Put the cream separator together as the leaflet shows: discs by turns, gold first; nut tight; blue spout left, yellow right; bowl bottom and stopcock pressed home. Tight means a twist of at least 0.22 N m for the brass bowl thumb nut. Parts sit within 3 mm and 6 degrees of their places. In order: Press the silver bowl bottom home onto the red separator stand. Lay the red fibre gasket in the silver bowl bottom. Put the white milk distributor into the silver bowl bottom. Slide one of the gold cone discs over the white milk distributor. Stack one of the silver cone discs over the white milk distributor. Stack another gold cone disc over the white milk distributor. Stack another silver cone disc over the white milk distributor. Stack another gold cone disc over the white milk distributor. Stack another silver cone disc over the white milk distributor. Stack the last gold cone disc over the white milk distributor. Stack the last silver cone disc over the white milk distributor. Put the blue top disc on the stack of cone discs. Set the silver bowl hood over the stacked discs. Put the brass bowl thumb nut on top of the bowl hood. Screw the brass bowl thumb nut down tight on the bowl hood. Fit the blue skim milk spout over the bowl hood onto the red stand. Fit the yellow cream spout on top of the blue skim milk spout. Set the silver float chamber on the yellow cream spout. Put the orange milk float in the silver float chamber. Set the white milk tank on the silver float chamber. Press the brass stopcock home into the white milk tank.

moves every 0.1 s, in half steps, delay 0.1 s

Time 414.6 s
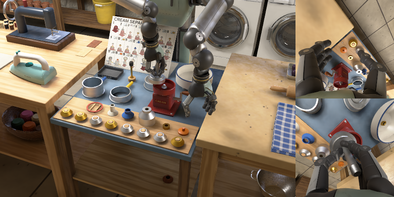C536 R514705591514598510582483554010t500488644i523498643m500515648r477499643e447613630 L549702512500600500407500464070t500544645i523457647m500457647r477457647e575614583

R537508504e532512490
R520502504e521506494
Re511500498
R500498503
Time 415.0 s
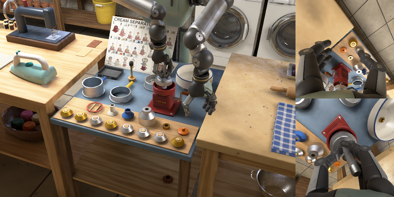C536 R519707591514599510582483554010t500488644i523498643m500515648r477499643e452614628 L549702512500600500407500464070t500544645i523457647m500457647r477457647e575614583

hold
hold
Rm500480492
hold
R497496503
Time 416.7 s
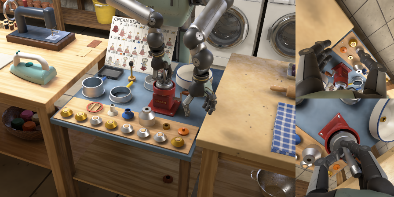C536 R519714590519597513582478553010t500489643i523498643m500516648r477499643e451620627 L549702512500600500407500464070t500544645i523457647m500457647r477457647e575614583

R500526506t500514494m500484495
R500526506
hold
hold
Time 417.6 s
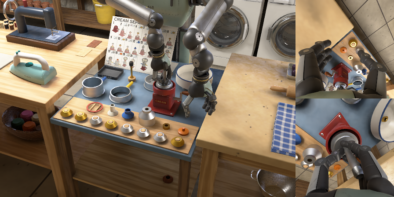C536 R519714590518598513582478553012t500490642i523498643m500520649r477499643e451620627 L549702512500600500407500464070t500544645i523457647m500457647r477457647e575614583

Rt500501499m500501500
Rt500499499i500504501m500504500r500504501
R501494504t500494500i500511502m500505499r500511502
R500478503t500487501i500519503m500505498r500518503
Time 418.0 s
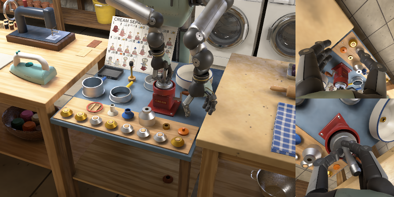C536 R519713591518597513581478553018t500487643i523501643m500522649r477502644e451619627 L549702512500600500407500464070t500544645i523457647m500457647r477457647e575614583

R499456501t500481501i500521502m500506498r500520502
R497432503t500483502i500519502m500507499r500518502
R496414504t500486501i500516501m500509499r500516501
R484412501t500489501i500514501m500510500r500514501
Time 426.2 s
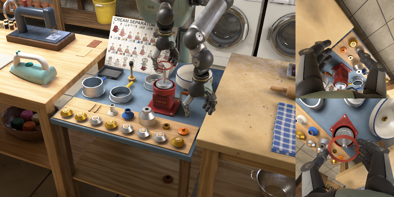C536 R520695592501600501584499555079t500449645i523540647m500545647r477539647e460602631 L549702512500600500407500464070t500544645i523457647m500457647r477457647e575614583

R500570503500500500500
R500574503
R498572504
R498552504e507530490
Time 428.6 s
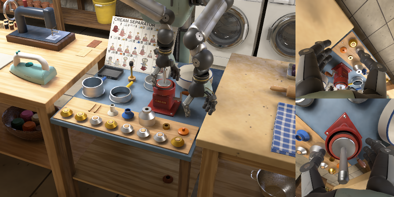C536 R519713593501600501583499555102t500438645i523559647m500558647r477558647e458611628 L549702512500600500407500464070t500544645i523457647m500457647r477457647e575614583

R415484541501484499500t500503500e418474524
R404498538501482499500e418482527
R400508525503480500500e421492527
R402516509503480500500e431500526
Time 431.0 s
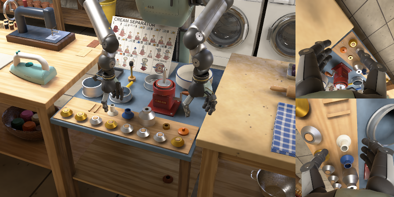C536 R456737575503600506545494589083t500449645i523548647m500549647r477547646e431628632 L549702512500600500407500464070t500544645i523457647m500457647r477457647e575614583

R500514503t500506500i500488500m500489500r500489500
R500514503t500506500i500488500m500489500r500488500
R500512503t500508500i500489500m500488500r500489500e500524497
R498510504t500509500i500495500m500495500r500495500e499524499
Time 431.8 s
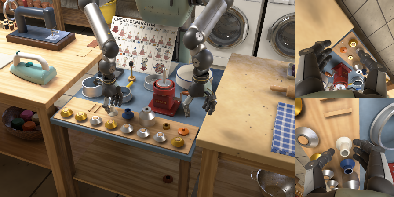C536 R456743575503600506545494589046t500466645i523529647m500529647r477528647e431633632 L549702512500600500407500464070t500544645i523457647m500457647r477457647e575614583

Rt500502500
Ri500499500m500499500
Rt500505499i500498499m500497499r500498499
Rt500503500i500501500m500499500r500501500
Ri500499500m500498500r500499500
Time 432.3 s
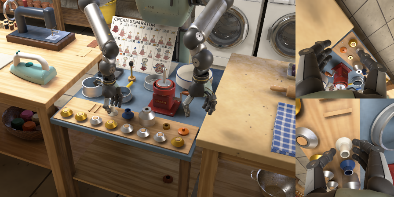C536 R457743575503600506545494589040t500470645i523527646m500527647r477527646e431633632 L549702512500600500407500464070t500544645i523457647m500457647r477457647e575614583

hold
Rt500504500i500495500m500496500r500496500
R500498503t500507500i500492500m500493500r500493500
Rt500510500i500490500m500490500r500490500
Rt500511500i500495500m500495500r500490500
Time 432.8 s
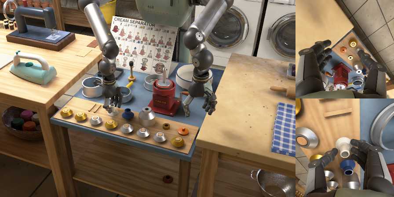C536 R457743575503600506545494589027t500476645i523520647m500520647r477521646e431633632 L549702512500600500407500464070t500544645i523457647m500457647r477457647e575614583

Rt500505500i500495500m500495500r500496500
Ri500496500m500496500r500497500
Rt500502499i500499500m500497499r500500499
Rt500506498i500499499m500496498r500499499
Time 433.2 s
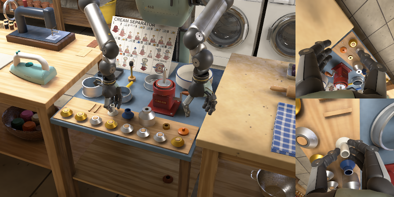C536 R457743575503600506545494589021t500480645i523515646m500518647r477515646e431633632 L549702512500600500407500464070t500544645i523457647m500457647r477457647e575614583

R500496503t500508497i500498499m500495498r500498499
R500478503
R500456503t500507498i500498500m500493498r500497500
R504430504m500492498
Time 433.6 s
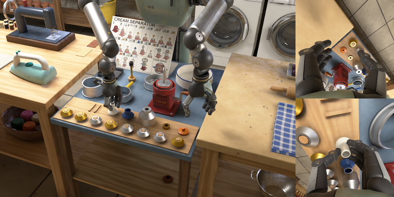C536 R457739575503600506545494589019t500482644i523514646m500519647r477513645e430630632 L549702512500600500407500464070t500544645i523457647m500457647r477457647e575614583

R511410506
R521396508i500498499m500491497
R531398510t500506498m500490497
R542402513
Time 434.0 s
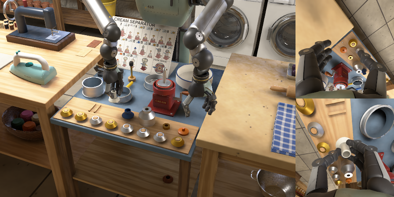C536 R461718576503600505545494589019t500483644i523512645m500519647r477512645e429618635 L549702512500600500407500464070t500544645i523457647m500457647r477457647e575614583

R552406517
R562412519e530444505
R567420519e542438504
R574426521e545448502
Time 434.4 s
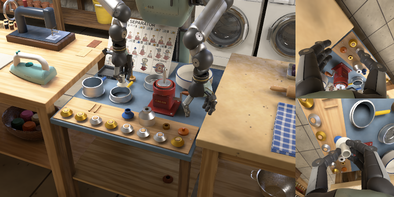C536 R472701579502600505545494589019t500483644i523512645m500519647r477512645e432608636 L549702512500600500407500464070t500544645i523457647m500457647r477457647e575614583

R584432523e547458500
R587444526e554458502
R590452526e557462502
R594464527e555478498
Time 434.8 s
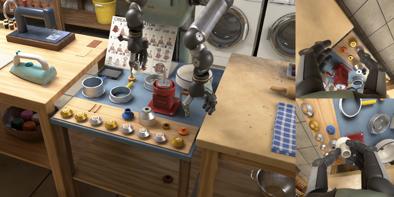C536 R493687584502600506545494589019t500483644i523512645m500519647r477512645e445595638 L549702512500600500407500464070t500544645i523457647m500457647r477457647e575614583

R601474529
R594488527
R587498526
R563506521
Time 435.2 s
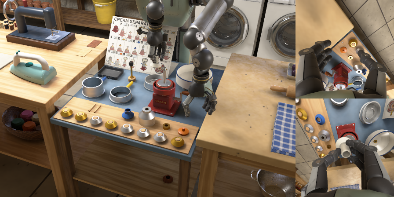C536 R514684590502600506545494589019t500483644i523512645m500519647r477512645e458594635 L549702512500600500407500464070t500544645i523457647m500457647r477457647e575614583

R542506516
R518504508
R504500504
hold
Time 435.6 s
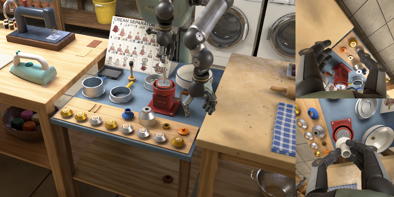C536 R520685591502600506545494589019t500483644i523512645m500519647r477512645e462595634 L549702512500600500407500464070t500544645i523457647m500457647r477457647e575614583

R498498504499500499500
hold
hold
R499504499504500499500
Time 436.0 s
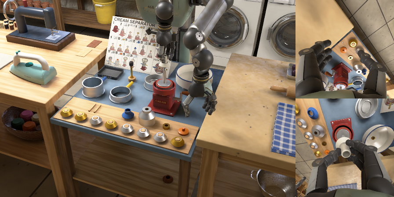C536 R520685592503600505545494589019t500483644i523512645m500519647r477512645e461595635 L549702512500600500407500464070t500544645i523457647m500457647r477457647e575614583

R497512497509500497500
R499532499509500497500
R499550499504500499500
R499562501503500500500m500489496r500499499
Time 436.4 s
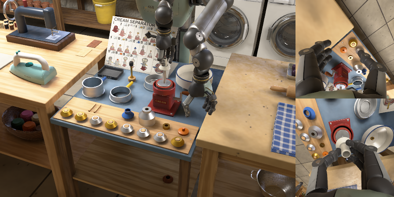C536 R520692591504599511545488589019t500483644i523512645m500519647r477512645e462600632 L549702512500600500407500464070t500544645i523457647m500457647r477457647e575614583

R500564503
R498560504
R498556504
R499542501
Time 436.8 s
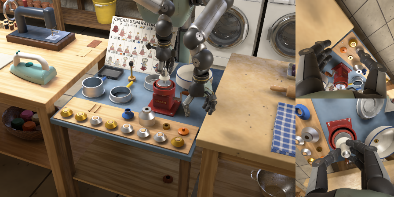C536 R520705591504599512545488589019t500483644i523512645m500519647r477511645e463608629 L549702512500600500407500464070t500544645i523457647m500457647r477457647e575614583

R499526501
R500510503
hold
hold
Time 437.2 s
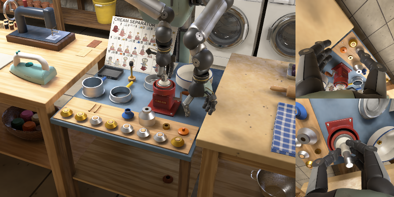C536 R520709590504599512545488589019t500483644i523512645m500519647r477511644e463611628 L549702512500600500407500464070t500544645i523457647m500457647r477457647e575614583

R497500503t500504499m500491497
Rt500501500m500497499
Rt500499500m500501500
R500500503i500501500r500501500
Rt500499500i500502500r500502500
Rt500499500m500501500r500502500
Rt500497500i500504500m500503500r500504500
Rt500493500i500509501m500506500r500509501
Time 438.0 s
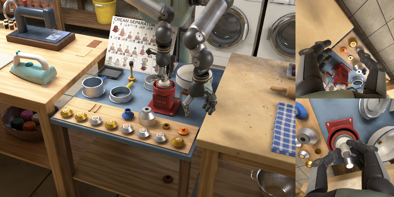C536 R520709590504599512545488589024t500481645i523514645m500522647r477513644e463611628 L549702512500600500407500464070t500544645i523457647m500457647r477457647e575614583

Rt500490500i500513501m500508499r500513501
R497494503t500488500i500515501m500510499r500515501 L497500506
R497478503t500487500i500514501m500511500r500515501e503482506 L485510511
R496460504t500487500i500513501m500511500r500514501 L471526516501500499500
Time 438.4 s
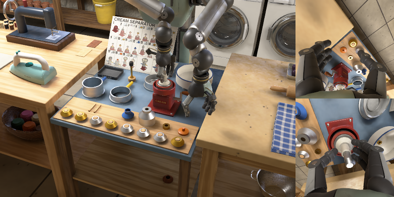C536 R520709590504599512545488589042t500471645i523527646m500531647r477527646e463611628 L548703512500600500407500464070t500544645i523457647m500457647r477457647e575614583

R476460509t500487500i500513500m500511500r500513501 L452544522e468542492
R450472517t500490500r500510500 L441562528500500497500e465552492
R426502523497500500500i500506500 L442580526
R410530526 L454590521
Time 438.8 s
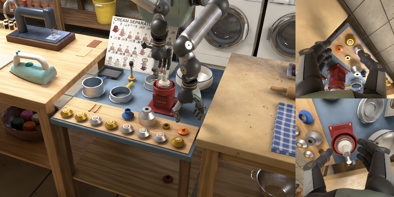C536 R510703593504599510545489589068t500457645i523542646m500542647r477542647e453605631 L536717517502600501407502464070t500544645i523457647m500457647r477457647e569624581

R403544522499500501500r500501500 L473590515e472572496
R402546512499500501500 L490588510500500500500e472576499
R402546501497500500500 L500570506
R403546492496500501500 L498546504
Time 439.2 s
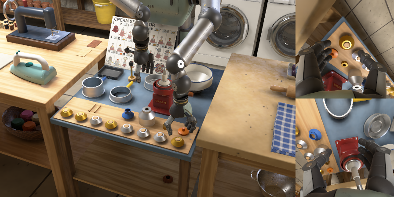C536 R489713595504600509545490589070t500456645i523543647m500543647r477543646e436609635 L533736519502600501407502464070t500544645i523457647m500457647r477457647e564637581

R405540477 L497514503
R409542467497500503500
R414540452 L501498504
R420538440496500501500
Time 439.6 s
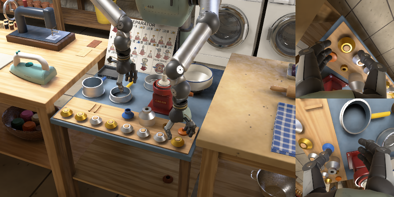C536 R469723587503600507545493589070t500456645i523543647m500543647r477543646e429614636 L532738519502600501407502464070t500544645i523457647m500457647r477457647e564639581

R424536436
R426534432496500501500
R428532428494500503500e519562479 L501496504
R430532431e532572476
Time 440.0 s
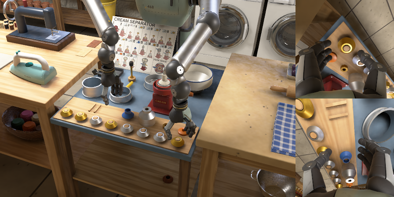C536 R453730572502600504545495589070t500456645i523543647m500543647r477543646e431624633 L532738519502600501407502464070t500544645i523457647m500457647r477457647e564639581

R430534434e544576470
R439528437496500501500e560574474
R454522456e562568475
R471510472497500503500e559552484
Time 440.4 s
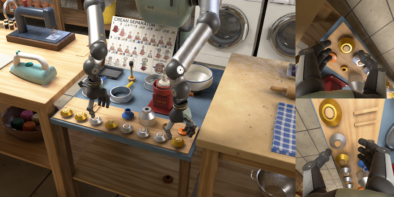C536 R439737558502600503545496589070t500456645i523543647m500543647r477543646e441638628 L532738518502600501407502464070t500544645i523457647m500457647r477457647e564638581

R486504488e541534492
Re521516494
hold
hold
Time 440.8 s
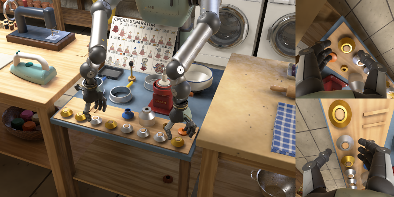C536 R438738556501600503545497589070t500456645i523543647m500543647r477543646e445641627 L532738519502600501407502464070t500544645i523457647m500457647r477457647e564639581

R500498506
hold
L498510504
L493534504
L491544503
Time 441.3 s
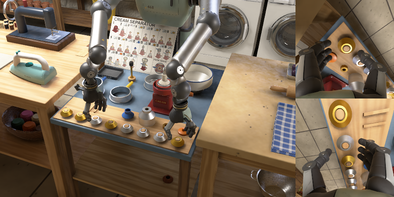C536 R438738556501600502545497589070t500456645i523543647m500543647r477543646e445641627 L532740518502600501407502464070t500544645i523457647m500457647r477457647e562642582

L496540504
L498522504
L500508506
hold
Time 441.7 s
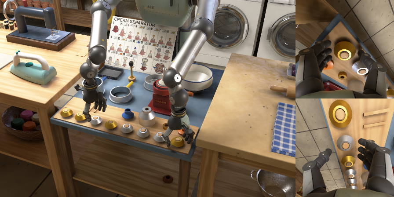C536 R438738556501600502545497589070t500456645i523543647m500543647r477543646e445641627 L531748518502600501407502464070t500544645i523457647m500457647r477457647e558647583

hold
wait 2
L503496506
hold
L501496507
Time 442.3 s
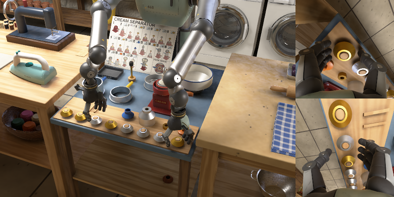C536 R438738556501600502545497589070t500456645i523543647m500543647r477543646e445641627 L531748518502600501407502464070t500544645i523457647m500457647r477457647e558647583

hold
hold
hold
L503498506500498500500t500497500i500503500m500503500r500503500
Lt500493500i500507500m500507500r500507500
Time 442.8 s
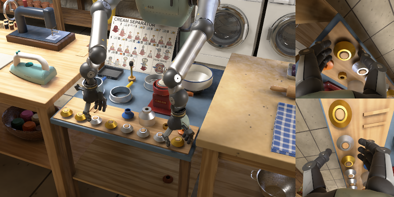C536 R438738556501600502545497589070t500456645i523543647m500543647r477543646e445641627 L531748518502600501407502464069t500544645i523457647m500457647r477457647e558647583

L503498506t500490500i500510500m500510500r500510500
Lt500497500i500502500m500502500r500502500
Lt500496499i500502499m500502499r500502499
Lt500493498i500503499m500504499r500503499
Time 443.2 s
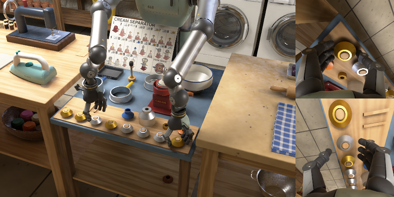C536 R438738556501600502545497589070t500456645i523543647m500543647r477543646e445641627 L531748518502600501407502463057t500538645i523464647m500463647r477464647e559647583

Lt500490498i500505499m500506499r500505499
Lt500492499
Lt500492499i500504500m500508499r500504500
L503494506
L503480506t500492499m500509499
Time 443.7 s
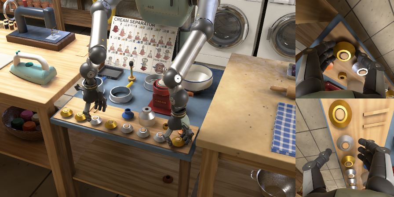C536 R438738556501600502545497589070t500456645i523543647m500543647r477543646e445641627 L531748518502600501407502463054t500535644i523469646m500463646r477469646e559647583

L503460509i500502500r500502500
L501442518m500510499
L496430531500502500500
L493420548
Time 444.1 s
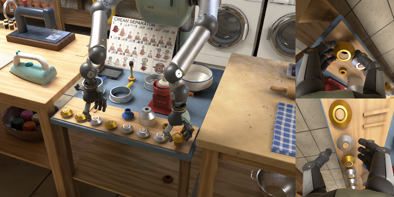C536 R438738556501600502545497589070t500456645i523543647m500543647r477543646e445641627 L531739520502600501407502463053t500535645i523470646m500464646r477470646e567636581

L492420562
L490418566
L489418568
L488418566
